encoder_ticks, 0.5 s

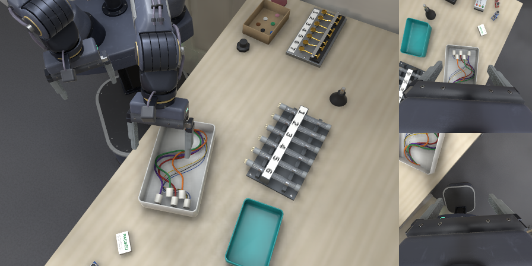R joints -14 19 12 94 -22 78 32, 427 -128 214, 0 0 -100, 0 -100 0, 110. L joints -44 54 -44 60 26 58 -27, 642 -13 196, 36 -23 -90, -54 -84 0, 110. Torso joints 445. Camera 1018 -17 899, -47 12 -87, 35 94 -6
1894,2261,2181,3116,1793,2931,2409,110,1545,2660,1548,2732,2342,2704,1746,110,445

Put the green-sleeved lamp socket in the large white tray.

done
